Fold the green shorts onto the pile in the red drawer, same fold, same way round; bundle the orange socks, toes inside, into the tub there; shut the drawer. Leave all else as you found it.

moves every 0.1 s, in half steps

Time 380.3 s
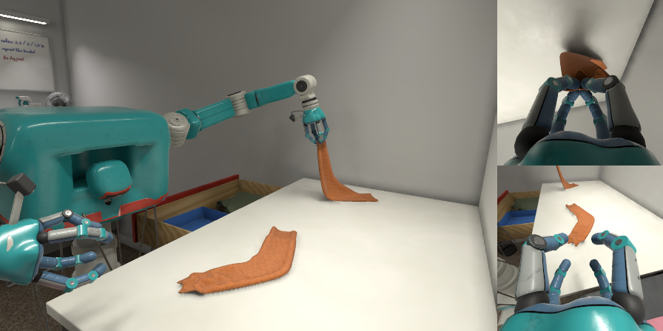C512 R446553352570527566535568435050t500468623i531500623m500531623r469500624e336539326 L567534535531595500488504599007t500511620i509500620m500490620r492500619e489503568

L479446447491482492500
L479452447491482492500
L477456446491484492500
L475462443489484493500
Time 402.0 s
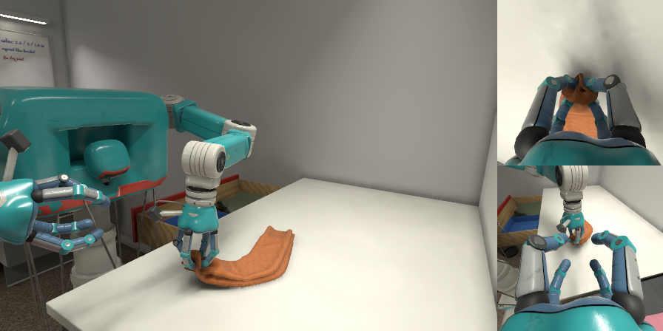C512 R446539352570527566535568435050t500468623i531500623m500531623r469500624e339541331 L477579390489599492406493534011t500513620i510500619m500488620r488500620e494525465

L520468512484500519500
L523474512486500517500
L525478513486500517500
L526484515486500520500
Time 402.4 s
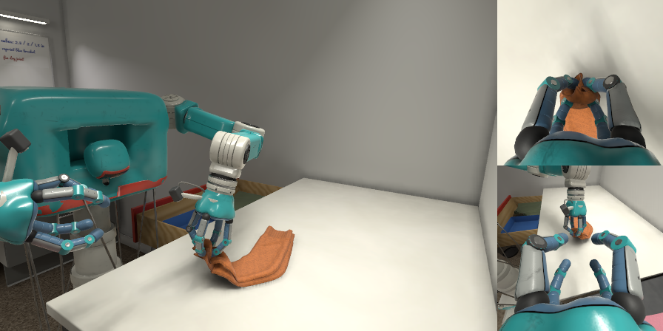C512 R446539352570527566535568435050t500468623i531500623m500531623r469500624e339541331 L482574393476595481408483535011t500513620i510500619m500488620r488500620e500527473

L530486516486500520500
L533488517486500517500
L530490516487500516500
L523494512489500512500
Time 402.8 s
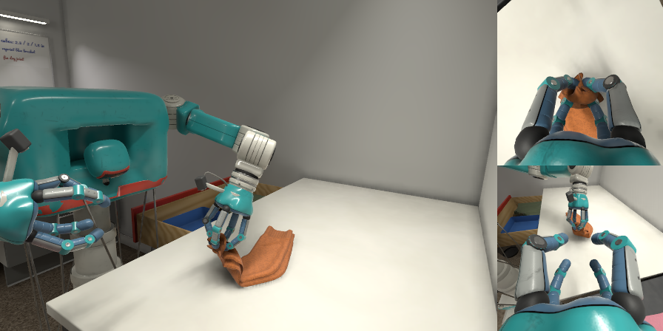C512 R446539352570527566535568435050t500468623i531500623m500531623r469500624e339541331 L489572396463589472411475537011t500512620i510500619m500488620r488500620e503530482

L515498508494500508500
L507498505
hold
hold
hold
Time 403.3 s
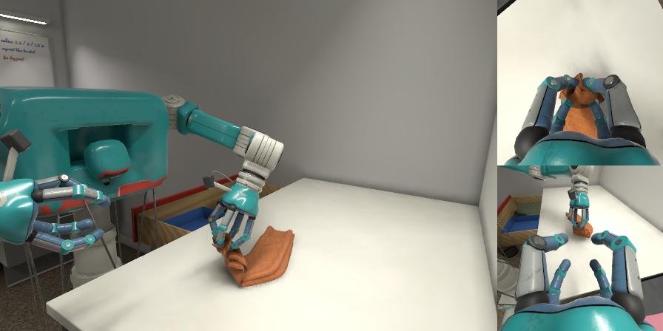C512 R446539352570527566535568435050t500468623i531500623m500531623r469500624e339541331 L490572396461587471411473538011t500512620i510500619m500488620r488500620e504532484

L503498503498500501500
L507498505497500503500
L515502508494500505500
L519504510494500508500
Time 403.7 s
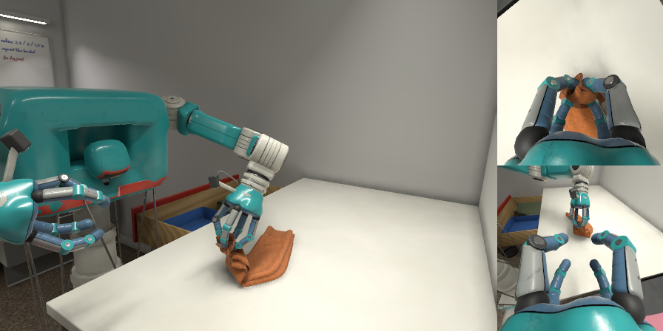C512 R446539352570527566535568435050t500468623i531500623m500531623r469500624e339541331 L493573397458585468412472539011t500512620i510500619m500488620r488500620e504533485

L520508512492500509500
L520510512492500509500
L518512511494500508500
L518514511494500508500
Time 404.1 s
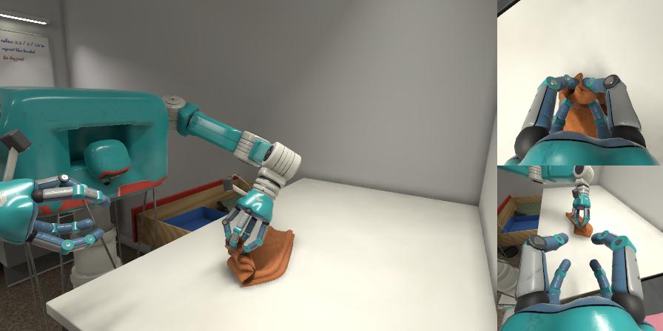C512 R446539352570527566535568435050t500468623i531500623m500531623r469500624e339541331 L497575399453580464414468540011t500512620i510500619m500488620r488500620e504536488

L519518510494500508500
L519522510494500508500
L514518507495500507500
L508512506495500504500i485500491
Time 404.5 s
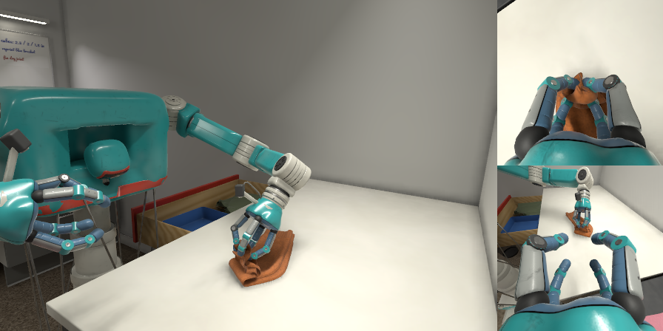C512 R446539352570527566535568435050t500468623i531500623m500531623r469500624e339541331 L500580401448576461416464542011t500512620i510500619m500488620r488500620e503539490

L504506505
hold
Lt500491495
hold
Lm500516491
L501498502
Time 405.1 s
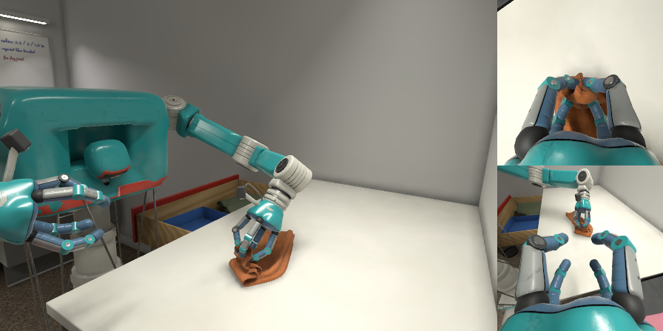C512 R446539352570527566535568435050t500468623i531500623m500531623r469500624e339541331 L501580401448576460416465542010t500512620i510500620m500488620r488500620e503540490

L507500505501502502500
L512500508r516500491
L515500508
L511500507
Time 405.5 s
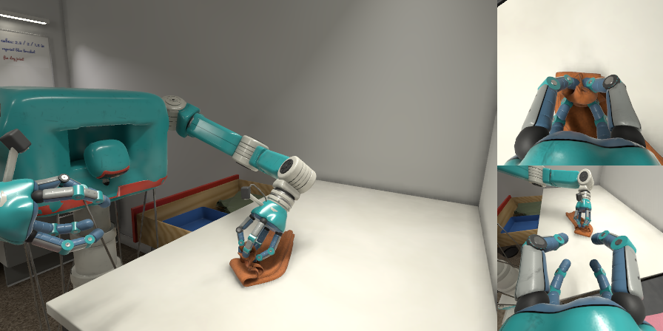C512 R446539352570527566535568435050t500468623i531500623m500531623r469500624e339541331 L503581402447575461417464542010t500512620i510500620m500488620r489500620e503540490

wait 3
Lt500493497i487500493m500513493r514500493
Lt500503501i500500499m500501499r501500499
Lt500516503i517500503m500485503r485500503
Lt500521503i523500503m500478503r478500503
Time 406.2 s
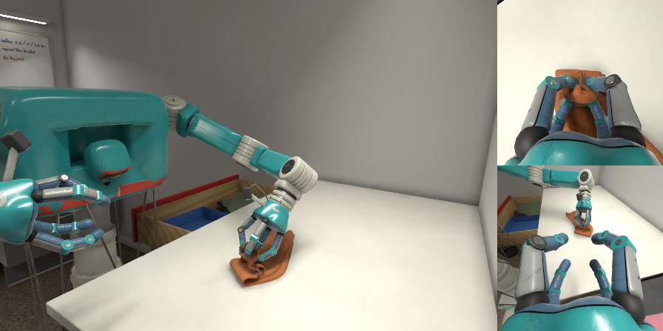C512 R446539352570527566535568435050t500468623i531500623m500531623r469500624e339541331 L504581403447575461417464543018t500517621i513500620m500485621r486500621e503540490

Lt500520501i524500502m500477502r477500502
Lt500510500i514500501m500486501r486500501
Lt500503500i506500500m500495500r491500500
Li501500500r494500500
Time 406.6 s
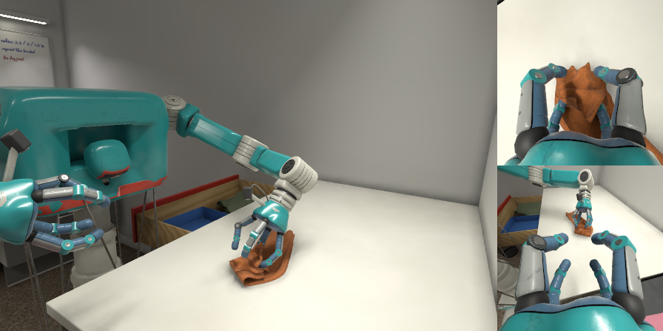C512 R446539352570527566535568435050t500468623i531500623m500531623r469500624e339541331 L504581403447575461417464543056t500535623i535500623m500466623r466500623e503540490

hold
Lr496500501
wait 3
L503490503500498497500
L505478506503498495500r498500501
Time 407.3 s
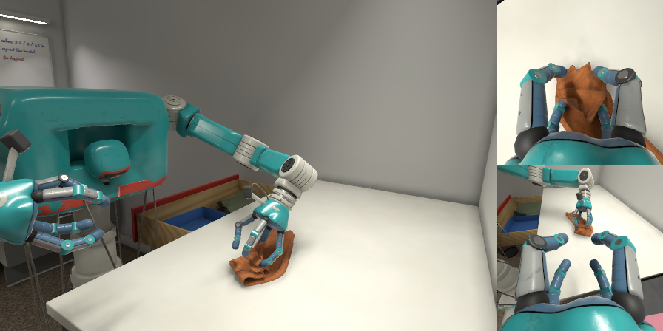C512 R446539352570527566535568435050t500468623i531500623m500531623r469500624e339541331 L505580403448576461416465542055t500535623i535500623m500466623r464500623e503539490

L507462508505500493500e514470507
L511450509506500492500r501500500
L510450512508498488500r503500500
L510456518510496487500
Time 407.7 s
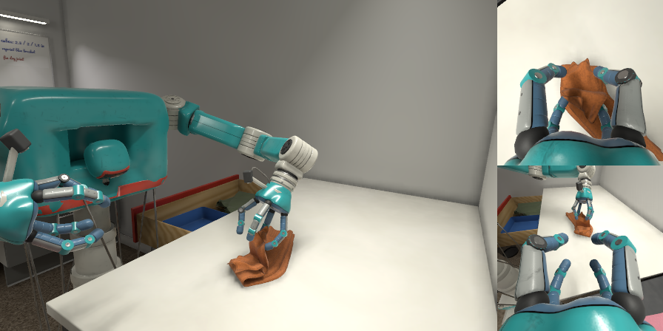C512 R446539352570527566535568435050t500468623i531500623m500531623r469500624e339541331 L507571405455582465413469539055t500535623i535500623m500466623r464500624e506533492

L510460521511496488500
L511462522512496487500
L511466528514494485500
L512470529511494485500
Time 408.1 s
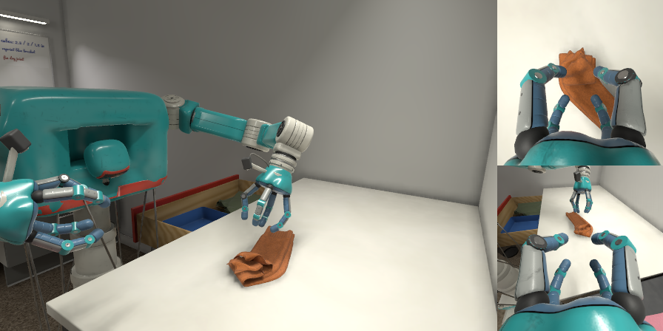C512 R446539352570527566535568435050t500468623i531500623m500531623r469500624e339541331 L510564411465589471409475533055t500535623i535500623m500466623r465500624e509526495

L512476532511494485500
L512480532512496487500
L508486528508496491500
L506492519505498493500
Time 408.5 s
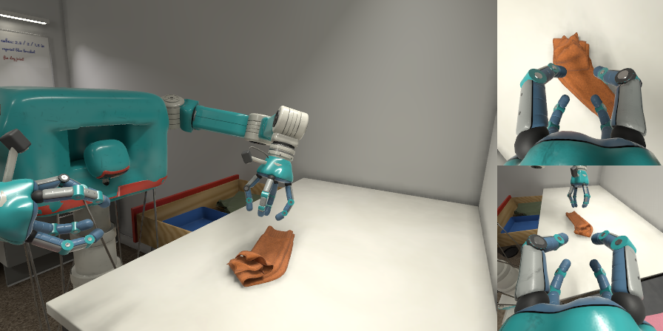C512 R446539352570527566535568435050t500468623i531500623m500531623r469500624e339541331 L513561417474594476406481528055t500535623i535500623m500466623r466500624e511522499

L501496510
L500496503
hold
hold
hold
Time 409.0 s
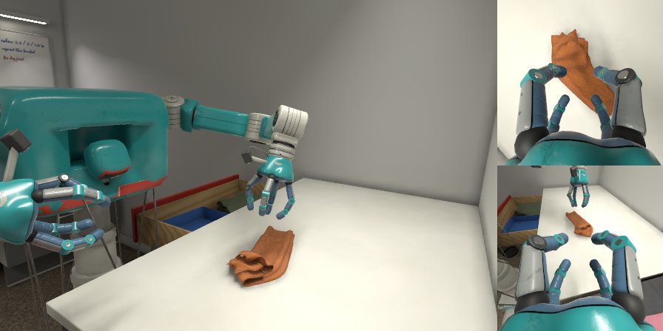C512 R446539352570527566535568435050t500468623i531500623m500531623r469500624e339541331 L513561417475594477406482528055t500535623i535500623m500466623r466500624e511521500

Lt500499500r502500499
L500498506502502499500t500498500i497500500m500503500r504500499
L502498511500506497500t500492498i489500498m500511498r512500497
L506498519500512494500t500497499i497500499m500503499r503500499
L508498528502516490500t500492498i489500497m500511497r511500497
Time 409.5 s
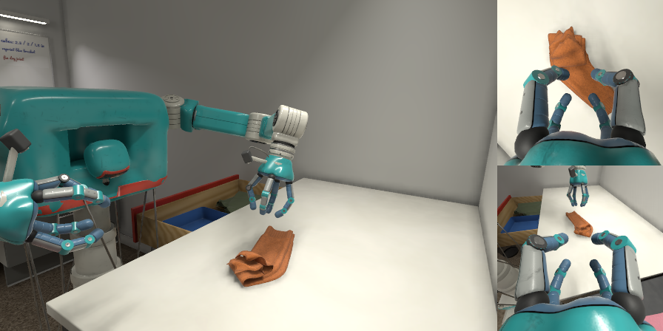C512 R446539352570527566535568435050t500468623i531500623m500531623r469500624e339541331 L514561420476595479407483532044t500529622i528500622m500472622r473500622e511521501

L510500533502522487500t500503501i503500501m500496501r495500501
L511504538502526487500
L511506538502526487500r493500502
L513506536502524487500
